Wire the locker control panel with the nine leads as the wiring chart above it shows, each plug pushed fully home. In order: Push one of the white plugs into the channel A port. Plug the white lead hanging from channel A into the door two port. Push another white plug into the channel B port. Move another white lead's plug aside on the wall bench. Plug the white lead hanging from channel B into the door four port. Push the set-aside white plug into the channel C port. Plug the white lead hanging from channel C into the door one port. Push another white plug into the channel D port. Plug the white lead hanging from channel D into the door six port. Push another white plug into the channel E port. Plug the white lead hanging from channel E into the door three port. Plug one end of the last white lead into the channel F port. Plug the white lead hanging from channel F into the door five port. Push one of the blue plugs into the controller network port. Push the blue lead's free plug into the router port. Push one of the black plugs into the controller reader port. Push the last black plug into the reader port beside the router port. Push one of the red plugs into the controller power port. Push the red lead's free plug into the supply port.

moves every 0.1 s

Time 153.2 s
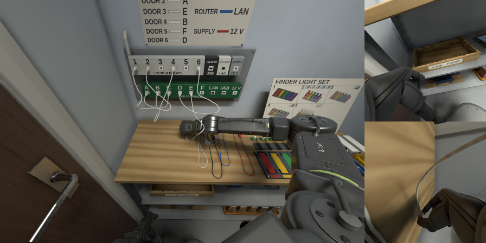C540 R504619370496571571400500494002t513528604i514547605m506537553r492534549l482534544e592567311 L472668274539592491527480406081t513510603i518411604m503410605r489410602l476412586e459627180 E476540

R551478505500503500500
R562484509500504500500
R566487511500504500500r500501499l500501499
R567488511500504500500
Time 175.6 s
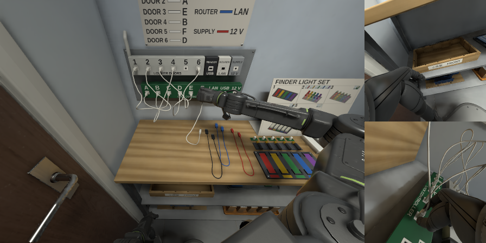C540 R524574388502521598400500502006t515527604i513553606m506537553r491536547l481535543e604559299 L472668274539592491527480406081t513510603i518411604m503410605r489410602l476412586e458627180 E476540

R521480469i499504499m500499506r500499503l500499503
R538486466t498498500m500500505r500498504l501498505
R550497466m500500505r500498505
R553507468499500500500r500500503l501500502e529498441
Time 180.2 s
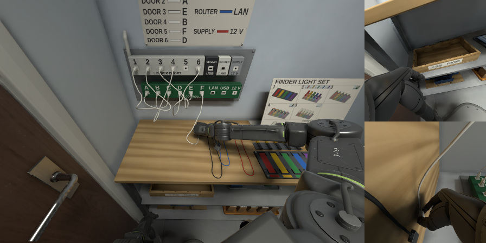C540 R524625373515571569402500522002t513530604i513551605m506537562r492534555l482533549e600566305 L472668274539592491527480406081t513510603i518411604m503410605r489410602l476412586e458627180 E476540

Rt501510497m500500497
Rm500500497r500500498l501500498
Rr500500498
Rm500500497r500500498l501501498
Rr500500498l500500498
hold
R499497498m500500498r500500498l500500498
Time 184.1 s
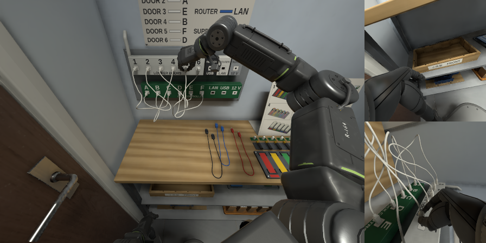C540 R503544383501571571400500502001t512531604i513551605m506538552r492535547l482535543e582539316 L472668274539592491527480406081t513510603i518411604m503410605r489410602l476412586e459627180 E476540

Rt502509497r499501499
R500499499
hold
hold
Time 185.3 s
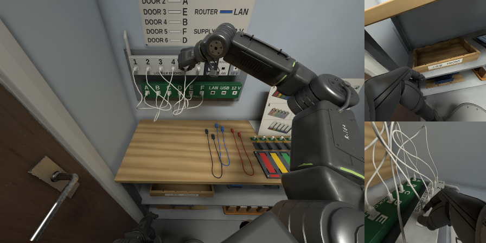C540 R503544387502558582400500502001t514531604i513551605m506538552r491536547l482535543e584541316 L472668274539592491527480406081t513510603i518411604m503410605r489410602l476412586e459627181 E476540

R500503499526500500500
R500503499526500500500
R500503499526500499500
R500503499525500499500t499508497i502490497
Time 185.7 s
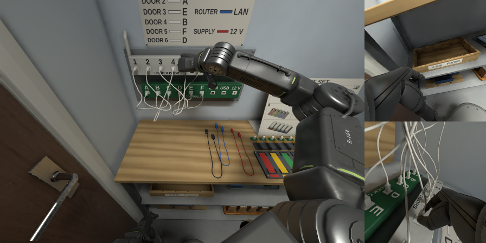C540 R503544387502533595400500502001t514531604i513551605m506538552r491536547l482535543e589546314 L472668274539592491527480406081t513510603i518411604m503410605r489410602l476412586e459627181 E476540

R500502499518500500500
hold
hold
hold
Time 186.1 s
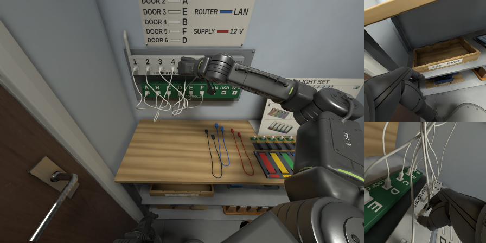C540 R503545387502521598400500502001t514530604i514550605m506538552r491536547l482535543e590549313 L472668274539592491527480406081t513510603i518411604m503410605r489410602l476412586e459627181 E476540

hold
hold
Rt499516494i502483493m499499501r500500501
R501500501t501526488i505474487
R501501503t502529485i506472484
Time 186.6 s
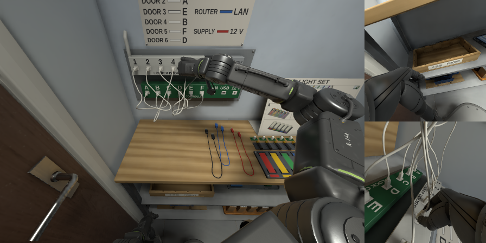C540 R503545387502521598400500502000t514531604i513550605m505537553r491536547l482535543e590549313 L472668274539592491527480406081t513510603i518411604m503410605r489410602l476412586e459627181 E476540

R502501504i506472484
R502502507m500501500r500500499e499496500
R502502509e500498500
R503503512e498497501
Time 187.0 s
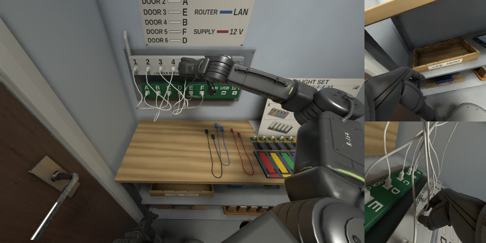C540 R503545388502521598400500502000t514532604i513550605m505538553r491536547l482535543e591548314 L472668274539592492527480406081t513510603i518411604m503410605r489410602l476412586e459627181 E476540

R503504513e499500501
R503504514
R503504514
R502503512
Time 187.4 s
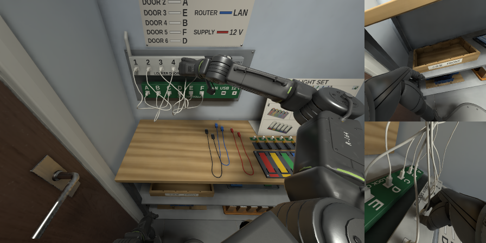C540 R503545390501520598400500501000t513532603i513550605m505538553r491536547l482535543e590548314 L472668275539592492527480406081t513510603i518411604m503410605r489410602l476412586e459628182 E476540

hold
R501504512
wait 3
R501503508t501515494i502485494
R501502506t500501500i500500501
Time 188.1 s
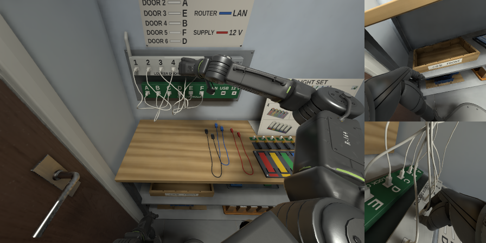C540 R503545391501520598400500501000t513532603i513550604m505538553r491536547l482535543e590548315 L472668275539592492527480406081t513510603i518411604m503410605r489410602l476412586e459628182 E476540

R500501503t500499500i500501500
R500500500t500499500i500501500
R499499495t500498500i500501499
R499496491t500498500i500502500
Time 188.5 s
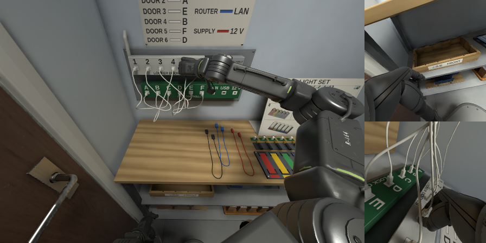C540 R503546389502521598400500502003t513530604i513553605m505538553r491536547l482535543e590548313 L472668274539592491527480406081t513510603i518411604m503410605r489410602l476412586e459627180 E476540

R499490486t500492500i500506500m500499503r500499503l500499502
R499483482
R500480477496500500500i500503500m500499506r500499506l501498504
R502481473492500500500m500500505r500499504l500499502
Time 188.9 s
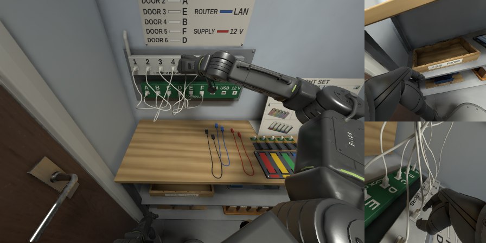C540 R503542385502522598400500502013t513522604i513558605m505537556r491535550l482534545e591547312 L472668274539592491527480406081t513510603i518411604m503410605r489410602l476412586e459627180 E476540

R503485471487500500500m500500505r500500503l501498503
R504489472483500500500m500499503r500500502l501499502
R504491473482500500500m500500502l501499502
R504493475482500500500r500500502
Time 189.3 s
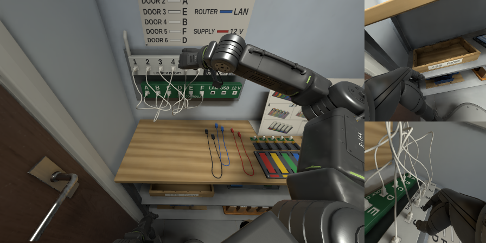C540 R504538376502537593400500502013t513522604i513558605m505536561r491534554l482532548e592543311 L472668274539592491527480406081t513510603i518411604m503410605r489410602l476412586e459627181 E476540

R503495481487500500500l500500501
R501497488m500500501
Rr500499501
Rl500501501
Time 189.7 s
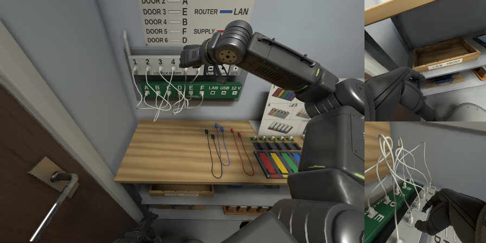C540 R505538372502547588400500502013t513522604i513558605m505536562r491534555l482532549e592542310 L472668274539592491527480406081t513510603i518411604m503410605r489410602l476412586e459627181 E476540

hold
hold
B499497500
B495489500
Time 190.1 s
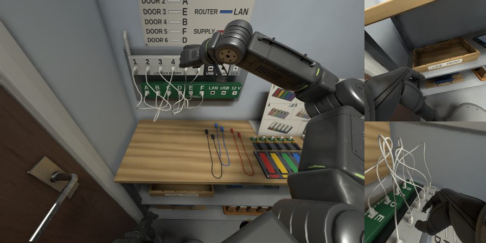C540 R505537372502547588400500502013t513522604i513558605m505536562r492533556l482533550e592542310 L473668274539592491527480406081t513510603i518411604m503410605r489410602l476412586e459627181 E476540

B489477500
B483464500
B479454500
B475447500
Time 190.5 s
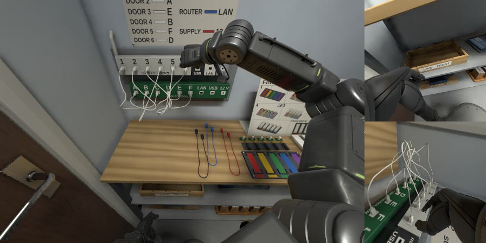C540 R506537371502547588400500502013t513522604i513558605m505536562r492533556l482533550e590542310 L473668274539592491527480406081t513510603i518411604m503410605r489410602l476412586e456627180 E476540

B473443500
B473442500
B474444500
B476448500
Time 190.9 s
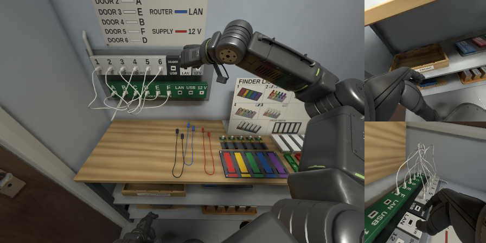C540 R505538372502547588400500502013t513522604i513558605m505536562r492533556l482533550e588542310 L472668274538592491527480406081t513510603i518411604m503410605r489410602l476412586e455627181 E476540

B479455500
B484465500
B489477500
B495490500
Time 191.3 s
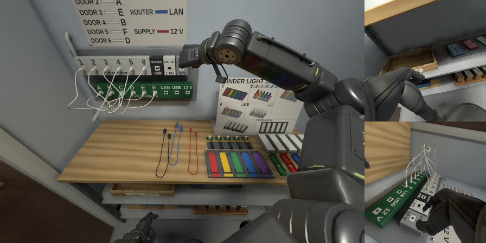C540 R504537371502547588400500502013t513522604i513558605m505536562r492533556l482533550e589541311 L471668274538592491527480406081t513510603i518411604m503410605r489410602l476412586e456627180 E476540

hold
hold
hold
hold
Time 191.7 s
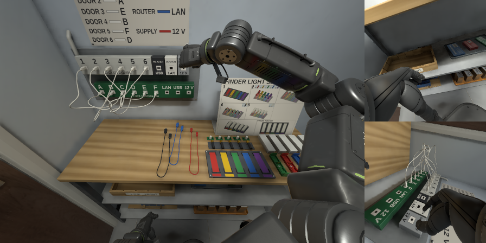C540 R505538372502547588400500502013t513522604i513558605m505536562r492533556l482533550e592542310 L472668274539592491527480406081t513510603i518411604m503410605r489410602l476412586e459627180 E476540

hold
hold
hold
R496512500499501500500
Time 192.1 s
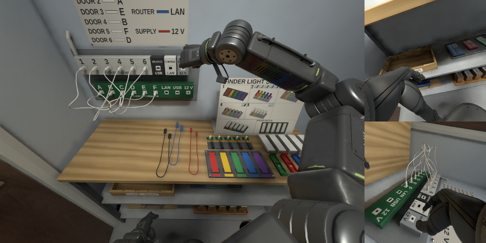C540 R505538372502547588400500502013t513522604i513558605m505536562r492533556l482533550e592542310 L472668274539592491527480406081t513510603i518411604m503410605r489410602l476412586e459627181 E476540

R494526502497501500500t500504499i500495499m500500499r500500499l500500499
R490543504495502500500t500499500i499500500m500501500l501500500
R487553505493502500500t500504499i500496499l500500499
R485558505493503500500t500497501i500502501m500500501l500500501
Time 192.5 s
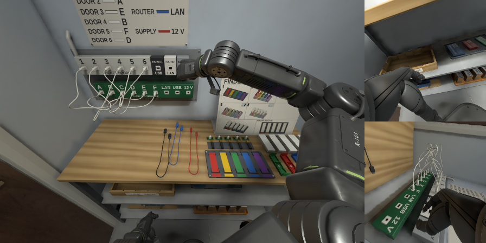C540 R502551373504552585400500505010t513523603i513556605m505537562r492533555l482533550e591545312 L472668274539592491527480406081t513510603i518411604m503410605r489410602l476412586e459627181 E476540

R485560505493503501500
R486561506493503501500e491516509
R486562506492503501500e488515510
R486561506492503500500e486516511
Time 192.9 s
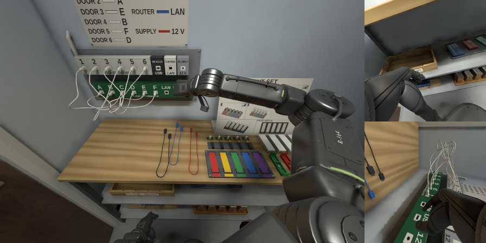C540 R498572376506559580400499508014t513521604i513558606m505536563r492533555l482533551e588550315 L472668274539592491527480406081t513510603i518411604m503410605r489410602l476412586e459627180 E476540

R485562506492503500500e486517511
R485562506493503500500l500500499
R485562506493503501500
R486561506492503501500
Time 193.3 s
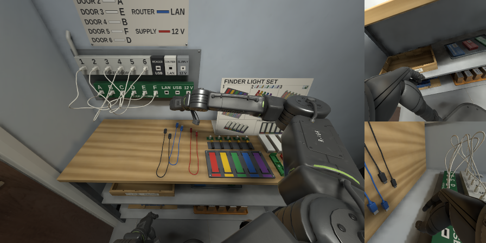C540 R493592378509566574401500512014t513520604i513558606m505536563r492533555l482533550e583556319 L472668274539592491527480406081t513510603i518411604m503410605r489410602l476412586e459627180 E476540

R487561508493502501500r500500501
R490559511495502500500
R493556513497501500500
R497546512
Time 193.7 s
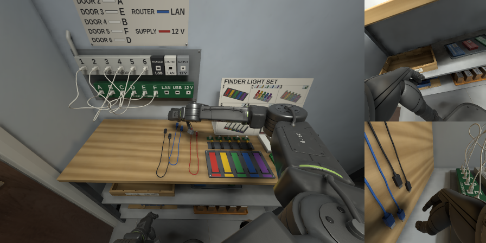C540 R490612382510571570401500514014t513520604i513558606m505536563r492533556l482533550e577564321 L472668274539592491527480406081t513510603i518411604m503410605r489410602l476412586e459627180 E476540

R499534510
R500520506
R500511503e497502501
hold
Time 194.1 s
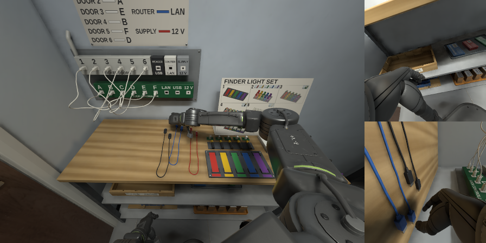C540 R490619384510571570401500514014t513520604i513558606m505536563r492533556l482533550e575568322 L472668274539592491527480406081t513510603i518411604m503410605r489410602l476412586e459627180 E476540

hold
hold
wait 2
R499506501500499500500t500502500i500497500
R499513502500498500500t500507499i500493498m500500498r500501498l501500499
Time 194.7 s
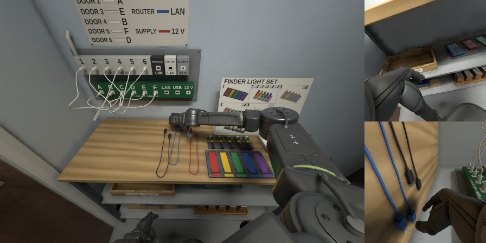C540 R490619385510571570401500514014t513521604i513557606m505536563r492533556l482533550e574568322 L472668274539592491527480406081t513510603i518411604m503410605r489410602l476412586e459627180 E476540

R499517502t500502500i500498500m500500499r500501500l501500500
R500515502i500501500m500501500
R500510500m500500501r500500501
hold
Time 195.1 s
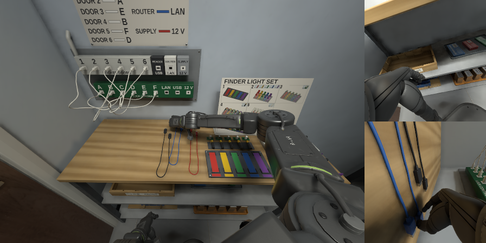C540 R490625386509571570401500512011t513523604i513556605m505537562r492534556l482533550e573570322 L472668274539592491527480406081t513510603i518411604m503410605r489410602l476412586e459627180 E476540

hold
hold
Rt500503500i500498500
Rt500505500i500495500
hold
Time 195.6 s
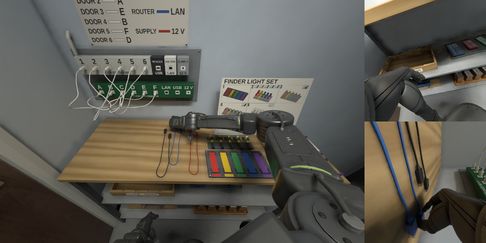C540 R490625386509571570401500512008t513525604i513554605m505536562r492534556l482533550e573571322 L472668274539592491527480406081t513510603i518411604m503410605r489410602l476412586e459627180 E476540

Rt500504500i500495500
hold
Rt500504499i500495499r500500499
Rt501508497i502491497m500500498r500500497l500500498
Rt501510496i502490496m500500497
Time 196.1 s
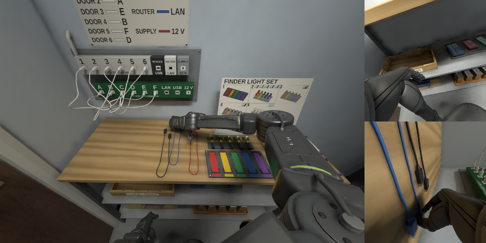C540 R490625386509571570401500512004t513527604i513551606m505536562r492534555l482533549e573571322 L472668274539592491527480406081t513510603i518411604m503410605r489410602l476412586e459627180 E476540

Rt501511496i502489496
Rt501511497m500500497r500500498l500500498
Rm500500497r500500498
Rr500500498l501500498
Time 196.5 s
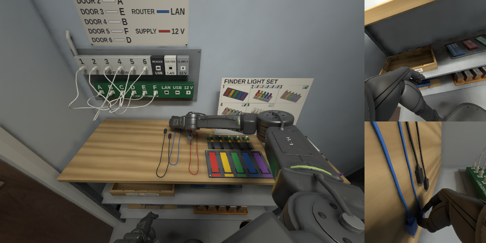C540 R490625386509571570401500512003t513528604i514550605m505537558r492534552l482533547e573571322 L472668274539592491527480406081t513510603i518411604m503410605r489410602l476412586e459627180 E476540

hold
Rm500500497r500500498l500501498
hold
R500493497
R501480494m500500498r500501498l500501498
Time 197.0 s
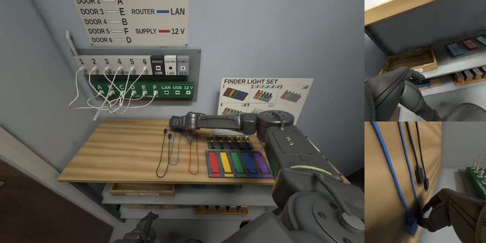C540 R490625385509571570401500512003t513528604i514550605m506537555r492534550l482534544e573570322 L472668274539592491527480406081t513510603i518411604m503410605r489410602l476412586e459627180 E476540

R508470487500497500500
R519465478501492500500
R523460476500490500500
R518451483500492500500m500501499r500501499
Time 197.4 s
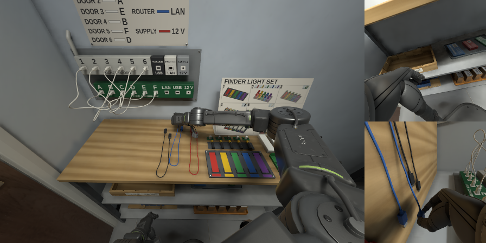C540 R494615380505570571400500506003t513528604i514550605m506537553r492535548l482535543e581565319 L472668274539592491527480406081t513510603i518411604m503410605r489410602l476412586e459627180 E476540

R509442493
R502437500e507469497 Le501500501
R499435502
R499434503
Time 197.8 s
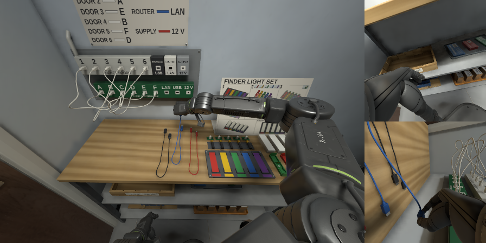C540 R496596379502571571400500503004t513528604i514550605m506538552r492535547l482535543e585555317 L472668274539592491527480406081t513510603i518411604m503410605r489410602l476412586e459627180 E476540

R495436503
R485440503
R471453502
R457470502e462482517
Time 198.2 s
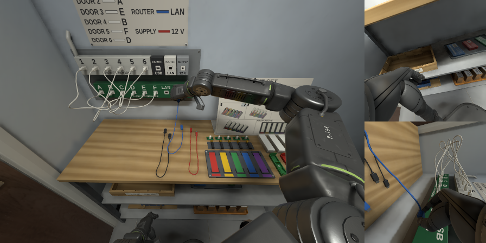C540 R493577381502571571400500502004t513528604i514550605m506538552r492535547l482535543e581548319 L472668274539592491527480406081t513510603i518411604m503410605r489410602l476412586e459627180 E476540

R454486502
R461496504
R473500505
R485501504
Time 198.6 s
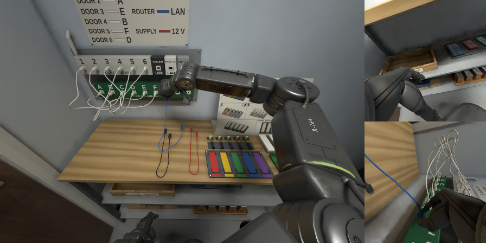C540 R480574382502571570400500503004t513528604i514550605m506538552r492535547l482535543e571545323 L472668274539592491527480406081t513510603i518411604m503410605r489410602l476412586e459627180 E476540

R493500502
hold
hold
hold
